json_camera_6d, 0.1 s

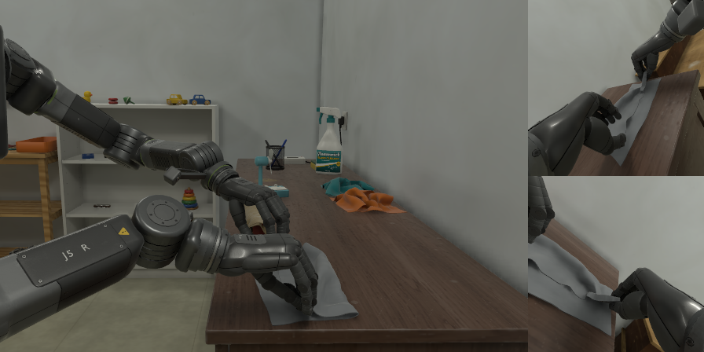R 52 172 596, 51 83 24, 85 -53 4, 0, tips 14 43 124, 21 50 126, 5 47 126, -12 47 122, -28 49 109. L -1 122 778, 31 94 -10, -72 31 62, 27, tips 14 -26 124, 22 -68 126, 4 -68 125, -13 -68 122, -27 -70 109. Base. Camera 1108, 1 -98 -18
{"right": {"position": [0.052, 0.172, 0.596], "rotation": [-0.156, -0.182, 0.971, 0.846, -0.532, 0.037], "gripper": 0.000, "thumb": [0.014, 0.043, 0.124], "index": [0.021, 0.050, 0.126], "middle": [0.005, 0.047, 0.126], "ring": [-0.012, 0.047, 0.122], "little": [-0.028, 0.049, 0.109]}, "left": {"position": [-0.001, 0.122, 0.778], "rotation": [-0.615, 0.119, -0.780, -0.723, 0.310, 0.617], "gripper": 0.027, "thumb": [0.014, -0.026, 0.124], "index": [0.022, -0.068, 0.126], "middle": [0.004, -0.068, 0.125], "ring": [-0.013, -0.068, 0.122], "little": [-0.027, -0.070, 0.109]}, "base": [0.000, 0.000, 0.000]}

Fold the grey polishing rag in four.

{"right": {"position": [0.052, 0.172, 0.596], "rotation": [-0.156, -0.182, 0.971, 0.846, -0.533, 0.036], "gripper": 0.000, "thumb": [0.018, 0.064, 0.115], "index": [0.020, 0.037, 0.120], "middle": [0.005, 0.042, 0.123], "ring": [-0.012, 0.048, 0.122], "little": [-0.028, 0.049, 0.109]}, "left": {"position": [0.004, 0.128, 0.768], "rotation": [-0.500, 0.150, -0.853, -0.759, 0.398, 0.515], "gripper": 0.026, "thumb": [0.015, -0.027, 0.125], "index": [0.021, -0.067, 0.126], "middle": [0.004, -0.068, 0.126], "ring": [-0.012, -0.067, 0.122], "little": [-0.027, -0.070, 0.109]}, "base": [0.000, 0.000, 0.000]}
